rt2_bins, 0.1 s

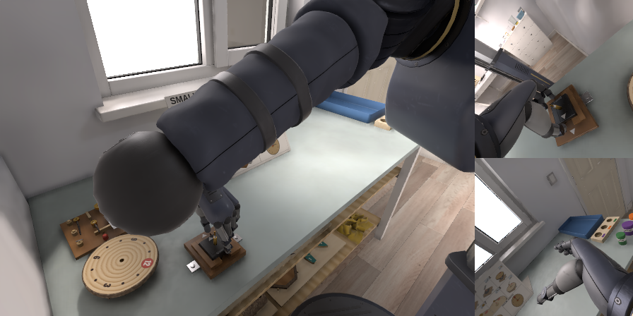R 435 -222 261, 36 88 -30, 92 -39 -3, 96, tips 15 -12 123, 21 106 124, 4 106 125, -13 107 122, -28 104 102. L 126 429 44, 4 -7 -100, 85 53 0, 41, tips 15 -8 125, 15 -85 126, 6 -44 73, -10 -41 64, -22 -40 59. Base. Camera -274 444 497, 84 -13 -52, -15 -99 0

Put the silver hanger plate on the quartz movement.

0 128 128 128 128 128 128 0 128 128 128 128 128 128 128 128 128 128 128 128 128 128 128 128 128 138 128 128 128 160 128 146 130 127 111 129 128 128 130 128 128 132 127 129 131 128 128 128
